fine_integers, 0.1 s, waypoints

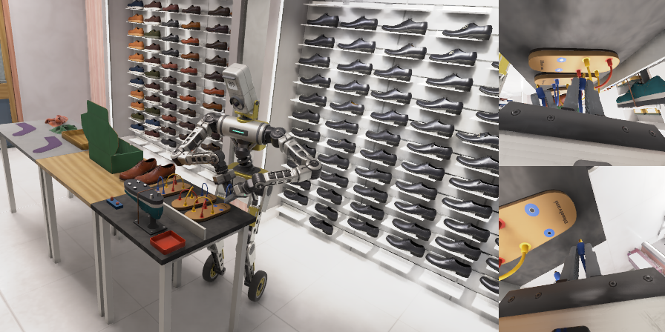R 326 93 108, -5 42 -91, -87 42 24, 12. L 403 123 109, 11 -71 -69, 93 -17 33, 12. Base. Camera 1879 913 944, -85 -39 -36, -45 89 10
32637,9277,10842,-14890,24946,5803,1161,40274,12288,10863,19303,13945,-4606,1156,0,0,0

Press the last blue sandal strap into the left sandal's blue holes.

33694,7661,10648,-15829,23971,5833,47,39261,11578,10533,18814,14559,-5123,0,13,1,0
